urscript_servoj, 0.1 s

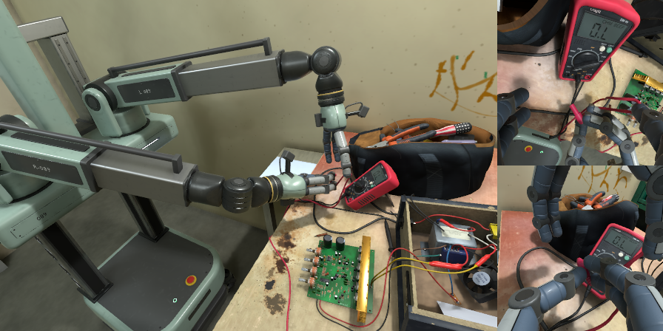R joints -18 77 196 78 -40 -17, 739 218 838, 48 82 -30, 87 -40 29, 0, tips 0 -2 143, 12 12 148, -12 18 149. L joints 12 94 256 17 -85 110, 762 253 866, 22 -25 -94, 51 -80 33, 111, tips 0 65 146, 12 -63 147, -12 -63 147. Torso joints 537. Camera 933 -313 1288, -52 64 -56, 83 53 -17
servoj([-0.3160, 1.3499, 0.196, 1.3555, -0.7027, -0.2919]) # right
rq_move(255) # right
set_thumb([0.000, -0.002, 0.143]) # right
set_index([0.012, 0.012, 0.148]) # right
set_middle([-0.012, 0.018, 0.149]) # right
servoj([0.2150, 1.6446, 0.256, 0.2978, -1.4830, 1.9265]) # left
rq_move(30) # left
set_thumb([0.000, 0.065, 0.146]) # left
set_index([0.012, -0.063, 0.147]) # left
set_middle([-0.012, -0.063, 0.147]) # left
set_torso([0.537])

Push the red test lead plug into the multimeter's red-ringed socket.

servoj([-0.3205, 1.3409, 0.193, 1.3569, -0.7059, -0.3254]) # right
set_thumb([0.000, 0.017, 0.132]) # right
set_index([0.012, -0.012, 0.137]) # right
set_middle([-0.012, -0.012, 0.136]) # right
servoj([0.2265, 1.6646, 0.257, 0.3143, -1.5273, 1.9204]) # left
rq_move(9) # left
set_thumb([0.000, 0.076, 0.142]) # left
set_middle([-0.012, -0.063, 0.146]) # left
